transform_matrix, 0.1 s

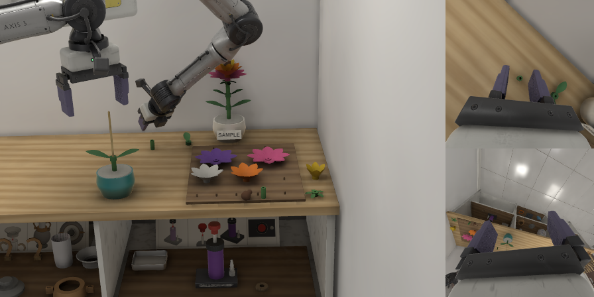R 505 -139 493, 0 0 -100, 0 -100 0, 94. L -299 328 98, -71 -3 -71, -4 100 -1, 38. Base. Camera 1715 -580 927, -80 46 -39, 52 86 -3
right matrix: 1.000 0.000 0.000 0.505 0.000 -1.000 -0.001 -0.139 0.000 0.001 -1.000 0.493; gripper: 0.094
left matrix: -0.707 -0.037 -0.706 -0.299 -0.020 0.999 -0.032 0.328 0.707 -0.008 -0.708 0.098; gripper: 0.038
base: 0.000 0.000 0.000

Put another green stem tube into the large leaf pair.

right matrix: 1.000 0.000 0.001 0.505 0.000 -1.000 0.000 -0.139 0.001 0.000 -1.000 0.493
left matrix: -0.710 0.015 -0.705 -0.308 0.011 1.000 0.011 0.335 0.705 0.000 -0.710 0.086
